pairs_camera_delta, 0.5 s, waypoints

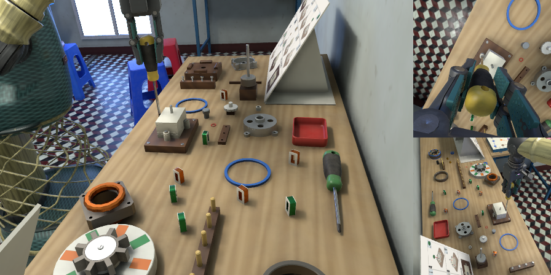R -128 -190 763, 8 87 49, 99 -10 1, 31. Camera 423, -8 -86 -51

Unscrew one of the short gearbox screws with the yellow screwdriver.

position x=-3 y=+2 z=-1 rotation rx=-4.7 ry=-56.1 rz=-32.8 grip=-9
